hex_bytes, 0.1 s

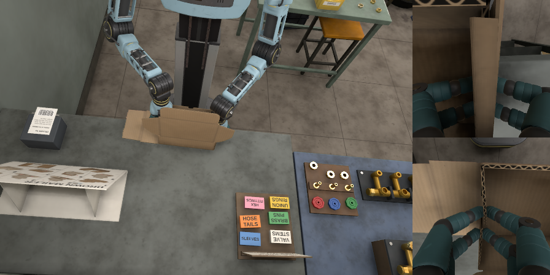R -65 1013 572, 0 99 -12, 100 0 -4, 0, tips 19 -2 128, 19 12 128, -19 6 128, -19 -7 128. L 156 1063 554, 0 100 0, 100 0 -9, 5, tips 19 12 106, 19 -9 105, -19 -8 106, -19 12 106. Base. Camera 1062, 10 89 45, 99 -12 0

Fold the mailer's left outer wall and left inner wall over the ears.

800800800800800800FFF8008008008008008008008008008008008008007FF82F800800800F22800800800800800800800800800800800800800800800
